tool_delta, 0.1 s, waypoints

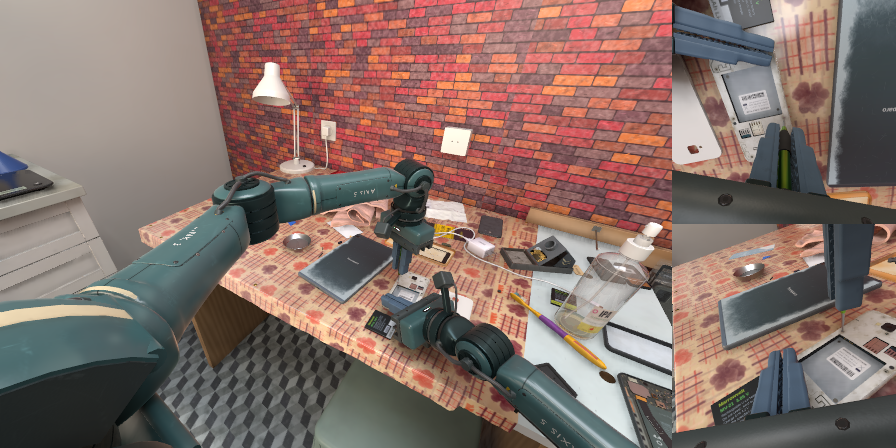R 111 433 420, -50 34 80, 85 0 53, 1. L 145 397 490, 1 100 0, -54 1 84, 11. Base. Head 35 30. Camera 455, 0 51 86, 100 0 0

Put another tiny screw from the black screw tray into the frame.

R500500502499500501499 L501500507500501500489 B500499500 E498500
